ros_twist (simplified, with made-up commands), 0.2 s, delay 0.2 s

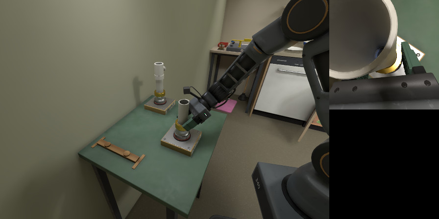R 442 -223 107, 69 37 -62, 47 -88 -1, 60. Camera 404 303 513, 18 -81 -55, -98 -21 -1

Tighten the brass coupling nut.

twist: {linear: {x: -0.001, y: -0.003, z: -0.001}, angular: {x: -0.01, y: 0.00, z: -1.19}}
gripper: {position: 0.070}
